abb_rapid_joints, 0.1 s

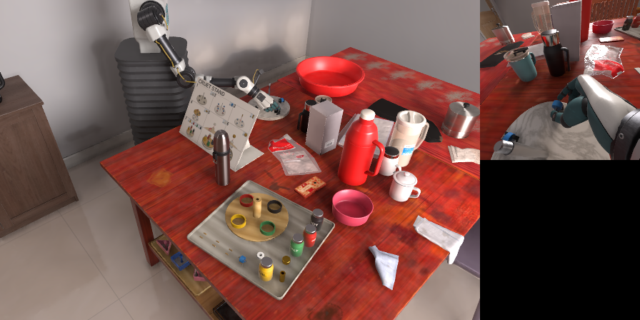R joints 24 7 67 -19 -39 89, 652 -324 63, 63 30 -72, 44 -90 1, 16, tips 16 25 124, 15 68 125, 7 45 64, -10 42 58, -22 41 52. Torso joints 341. Base. Camera 381 -2035 1124, 3 77 -64, 100 -4 0
MoveAbsJ [24.5,6.6,67.4,-19.2,-38.5,89.1], vmax, fine, tool0;
g_MoveTo 16.3;
Set_thumb [15.9,24.9,124.4];
Set_index [15.2,67.7,125.1];
Set_middle [6.7,44.8,64.1];
Set_ring [-9.9,42.0,57.5];
Set_little [-21.8,41.5,51.9];
Set_torso [341.1];
Set_base [0.0,0.0,0.0];

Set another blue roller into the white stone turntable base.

MoveAbsJ [24.6,6.6,67.1,-19.0,-38.2,88.9], vmax, fine, tool0;
g_MoveTo 1.0;
Set_thumb [16.9,32.6,122.5];
Set_index [15.9,61.6,123.8];
Set_middle [6.7,44.8,64.0];
Set_ring [-10.0,42.1,57.3];
Set_little [-21.5,41.5,51.8];
Set_base [-0.1,-0.2,0.0];
